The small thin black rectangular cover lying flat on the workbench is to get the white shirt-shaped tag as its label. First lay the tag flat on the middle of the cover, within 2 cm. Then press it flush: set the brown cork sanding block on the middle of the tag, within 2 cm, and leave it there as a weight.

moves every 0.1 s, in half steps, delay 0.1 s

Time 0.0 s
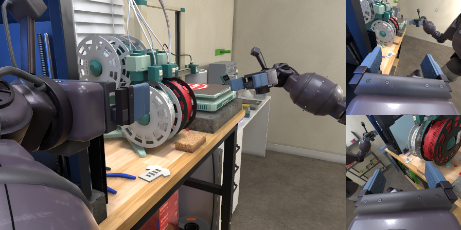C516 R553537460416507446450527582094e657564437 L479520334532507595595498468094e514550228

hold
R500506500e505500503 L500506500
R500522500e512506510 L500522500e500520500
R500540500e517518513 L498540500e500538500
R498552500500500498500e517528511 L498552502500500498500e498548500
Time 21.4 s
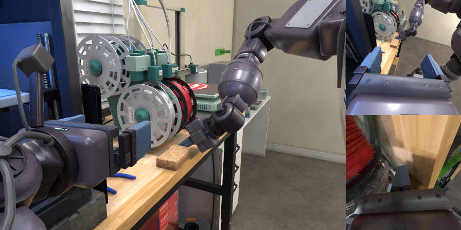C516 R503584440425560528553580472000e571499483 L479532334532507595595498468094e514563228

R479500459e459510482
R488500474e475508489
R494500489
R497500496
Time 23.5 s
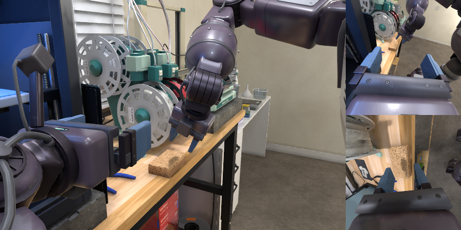C516 R503568409481589542587535466053e537479455 L479532334532507595595498468094e514563228

R453508481501508463529
R451516492499508464500
R451516500499508465500
R460514502498506472500
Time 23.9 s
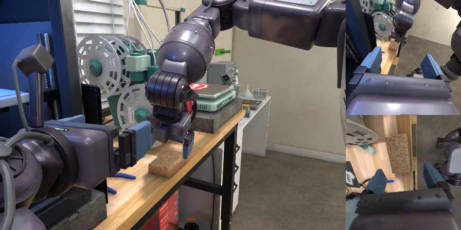C516 R495569405505590543591514461088e531482448 L479532334532507595595498468094e514563228

R470510502500504482500
R486506503500502490500
hold
hold
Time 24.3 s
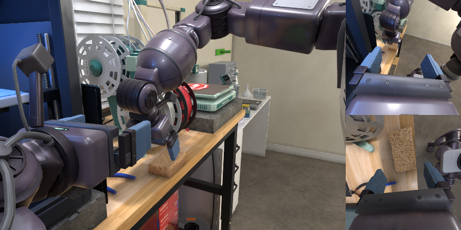C516 R489572405520588543591500458090e527487444 L479532334532507595595498468094e514563228

hold
R506514509
R512532520
R515550525
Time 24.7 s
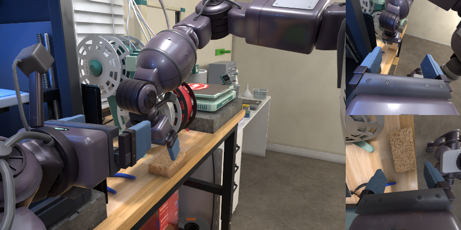C516 R489572406520588543591500458090e527488444 L479532334532507595595498468094e514563228

R513556524500498500500
R509546514e501522504
R503528505
R500512502
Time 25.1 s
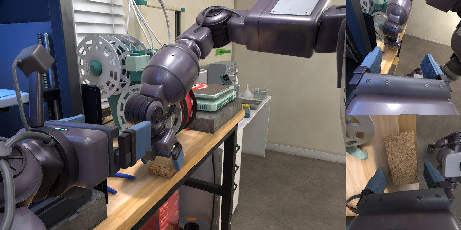C516 R492583411520588543591500458090e528494446 L479532334532507595595498468094e514563228

hold
hold
hold
R500498498500500500460
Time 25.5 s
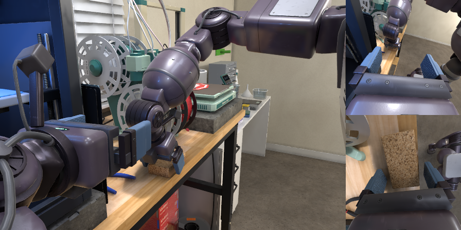C516 R492584411520588543591500458090e528494446 L479532334532507595595498468094e514563228

hold
R500500500
hold
hold
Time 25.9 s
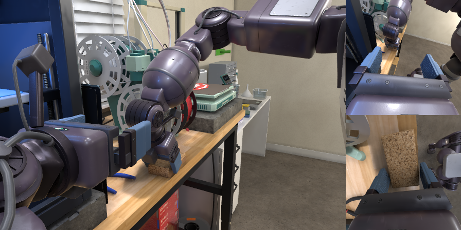C516 R492584411520588543591500458065e528494446 L479532334532507595595498468094e514563228

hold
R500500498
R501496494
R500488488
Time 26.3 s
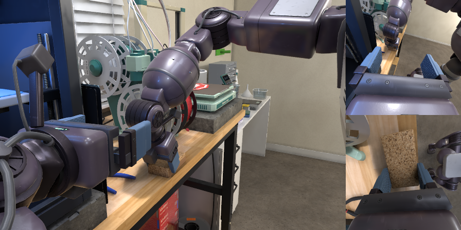C516 R492584410520588543591500458061e528494446 L479532334532507595595498468094e514563228

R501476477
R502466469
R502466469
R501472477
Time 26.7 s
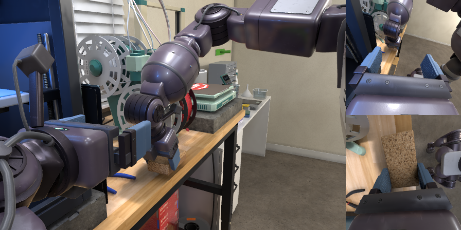C516 R493578405520588543591500458062e527491444 L479532334532507595595498468094e514563228

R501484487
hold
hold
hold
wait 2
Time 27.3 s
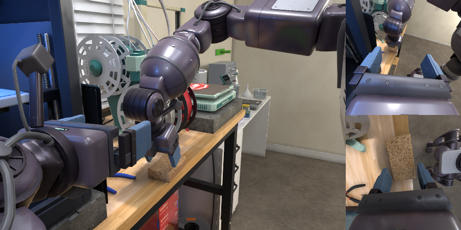C516 R493576403520588543591500458062e527490443 L479532334532507595595498468094e514563228

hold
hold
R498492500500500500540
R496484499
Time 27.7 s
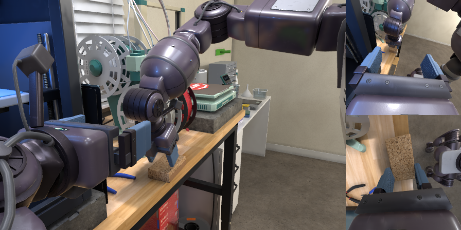C516 R493576403520588543591500458050e527490444 L479532334532507595595498468094e514563228

R493478497500498500500
R495480497
R498486498
hold
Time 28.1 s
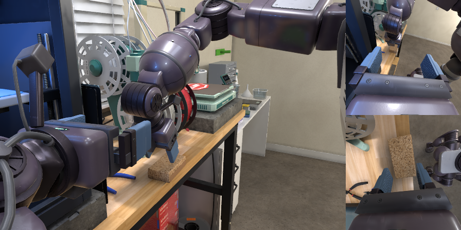C516 R492572403519588543591500459072e527487443 L479532334532507595595498468094e514563228

hold
hold
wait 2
R504516509
R508532519500498500500
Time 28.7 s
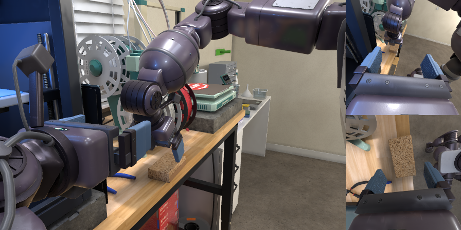C516 R492572403519588543591500459090e527488444 L479532334532507595595498468094e514563228

R509550525e504522509
R508554521
R507546513
R503530505
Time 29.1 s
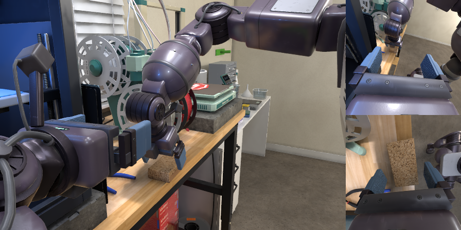C516 R494582407519588543592500460090e528493445 L479532334532507595595498468094e514563228

hold
R500504500
hold
R500500500
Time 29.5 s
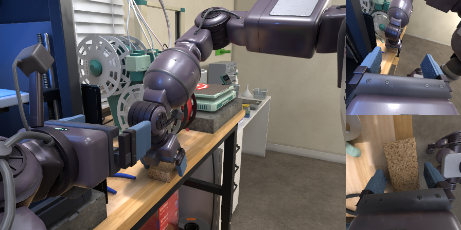C516 R494584408519588543592500460090e527494445 L479532334532507595595498468094e514563228

R500500500500500500460
hold
hold
hold
hold
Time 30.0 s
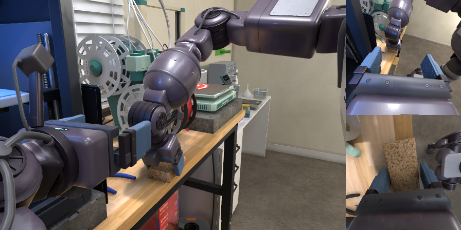C516 R494584408519588543592500460062e528494445 L479532334532507595595498468094e514563228

hold
R500496500
R500486500
R500474500
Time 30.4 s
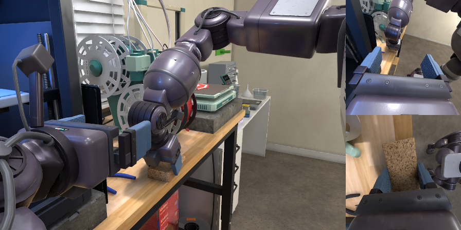C516 R494584408519588543592500460061e528494445 L479532334532507595595498468094e514563228

R500462500
R500460500
R500472500
hold
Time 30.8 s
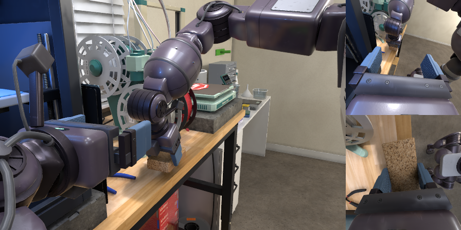C516 R494576408519588543592500460061e529489447 L479532334532507595595498468094e514563228

hold
hold
R494486499500496502500
R484472499501488504500
R458468505501478506500e498472492
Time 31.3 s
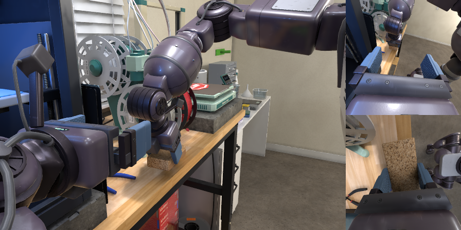C516 R493574408517588544592501462061e529487447 L479532334532507595595498468094e514563228

R433476512501468506500e493480485
R415488516502464508500e490492484
R414500518502462508500e490502484
R420504517502460508500e491506486
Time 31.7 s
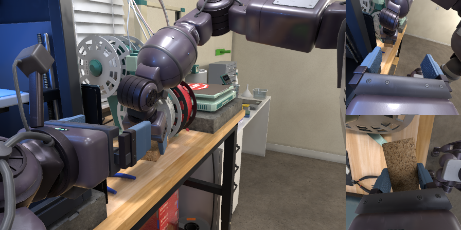C516 R481570409506588546598504480061e528485444 L479532334532507595595498468094e514563228

R424506516502458508500e491506488
R426508515504460507500
R424508516504460507500
R424506516504460507500
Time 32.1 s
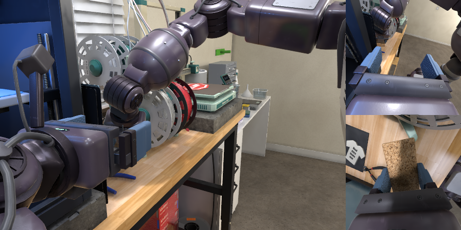C516 R465572413488588547599509508061e526486441 L479532334532507595595498468094e514563228

R424506516506460507500
R420508519506460507500
R414508520505460503500e488522480
R407508525503464495500e483532469
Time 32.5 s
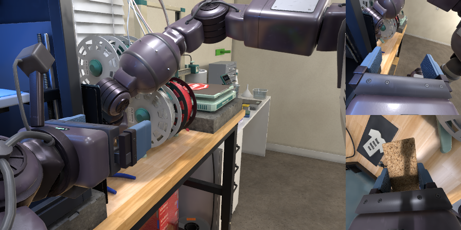C516 R447573417470585543591512539061e523491438 L479532334532507595595498468094e514563228

R406506530504470489500e477546456
R419508533501482487500e478554452
R436506534500490488500e479552447
R448508533500496488500e481556439
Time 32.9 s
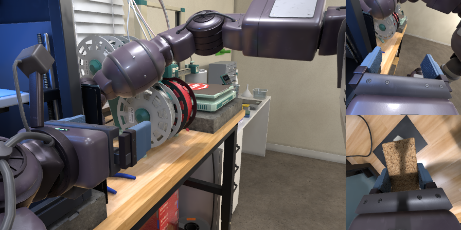C516 R431574422469586540584506554061e520499431 L479532334532507595595498468094e514563228

R459520529500498492500
R472540522
R487540515
R497530507
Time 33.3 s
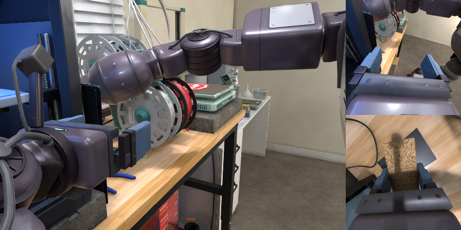C516 R422579428474588539583500556061e517513417 L479532334532507595595498468094e514563228

R500514500500500500500
hold
hold
hold
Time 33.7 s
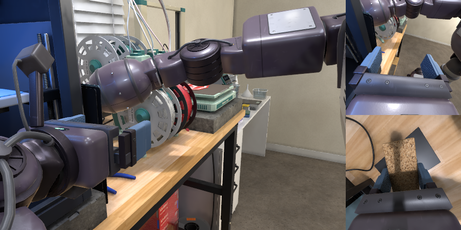C516 R422582428474588539583500556061e517515415 L479532334532507595595498468094e514563228

R500502500500500500525
hold
hold
R500500500
hold
